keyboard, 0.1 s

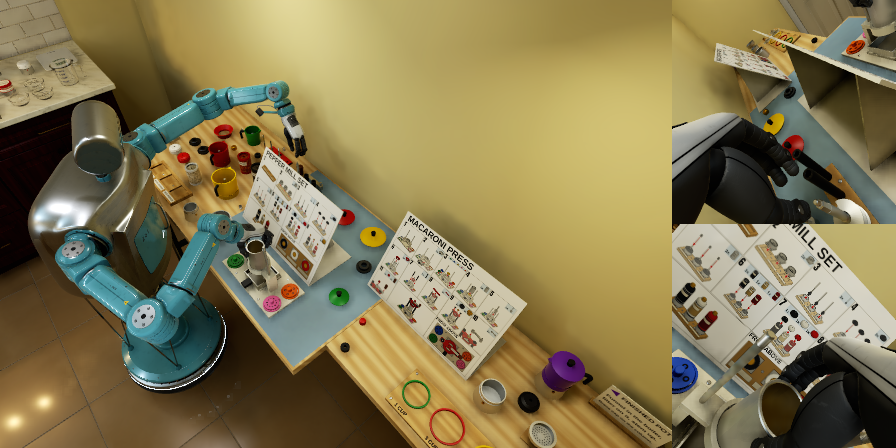R -256 1037 822, 1 100 -1, 77 0 64, 51, tips 16 14 124, 24 80 125, 6 80 125. L -154 992 1250, 0 100 -1, -64 0 76, 25, tips 15 -27 125, 24 -66 125, 6 -66 125. Base. Camera 1199, 0 75 67, 100 0 0

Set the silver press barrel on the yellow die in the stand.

R> thumb 1 -1 0 index 0 2 0 middle 0 2 0 L> f8 x1
